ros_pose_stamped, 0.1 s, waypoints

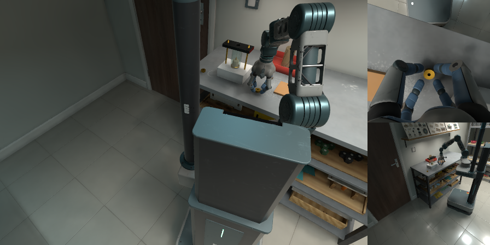R 491 -11 887, 0 0 -100, 71 70 0, 39, tips 0 -29 157, 30 0 157, 0 29 157, -29 0 157. Base. Camera -452 12 1564, 63 28 -73, 36 -93 -5
pose: {position: {x: 0.4915, y: -0.0107, z: 0.8868}, orientation: {x: -0.387, y: -0.922, z: 0.000, w: 0.001}}
gripper: {position: 0.0392}
thumb: {thumb_x: 0.0000, thumb_y: -0.0293, thumb_z: 0.1574}
index: {index_x: 0.0296, index_y: 0.0000, index_z: 0.1573}
middle: {middle_x: 0.0000, middle_y: 0.0288, middle_z: 0.1572}
ring: {ring_x: -0.0294, ring_y: 0.0000, ring_z: 0.1573}
base: {forward: 0.0000, left: 0.0000, turn_left: 0.000}

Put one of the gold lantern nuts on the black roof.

pose: {position: {x: 0.4915, y: -0.0107, z: 0.8777}, orientation: {x: -0.394, y: -0.919, z: 0.000, w: 0.000}}
thumb: {thumb_x: 0.0000, thumb_y: -0.0291, thumb_z: 0.1578}
index: {index_x: 0.0293, index_y: 0.0000, index_z: 0.1578}
middle: {middle_x: 0.0000, middle_y: 0.0294, middle_z: 0.1577}
ring: {ring_x: -0.0291, ring_y: 0.0000, ring_z: 0.1578}
